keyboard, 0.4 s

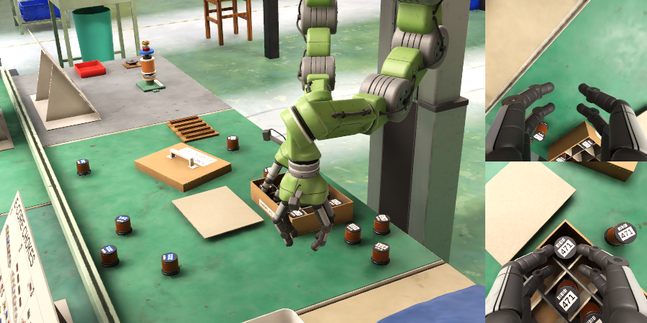R 48 738 1397, -41 90 15, 34 0 94, 33, tips 18 -25 147, 18 24 147, -18 27 146, -18 -27 147. L 95 684 1072, 0 100 0, -94 0 34, 37, tips 18 26 147, 18 -27 147, -18 -26 147, -18 26 146. Base. Camera 779, -2 43 90, 100 5 0

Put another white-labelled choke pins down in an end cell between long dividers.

R> d2 r46 w19 k3 e17 l6 z2 thumb 0 -2 0 index 0 2 0
